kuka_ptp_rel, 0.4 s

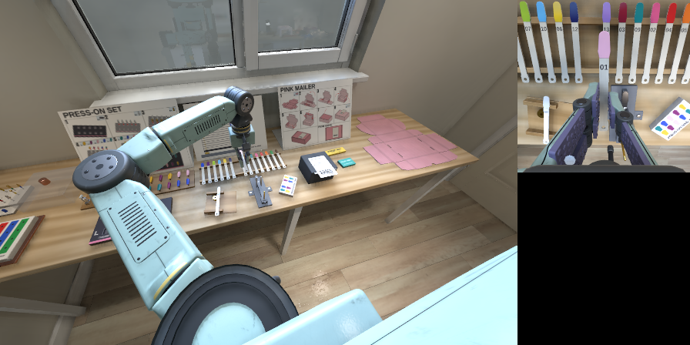R joints -33 96 84 99 84 95 119, 722 -150 108, 1 0 -100, -9 -100 0, 10. Torso joints 580. Base. Camera 230 -28 588, 63 -24 -74, -35 -94 0

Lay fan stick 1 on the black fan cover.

PTP_REL {A1 -0.80, A2 -0.04, A3 -0.86, A4 13.66, A5 -1.26, A6 -0.93, A7 -12.89}
GRIP(6.5)
SET_torso({t1 2.0})
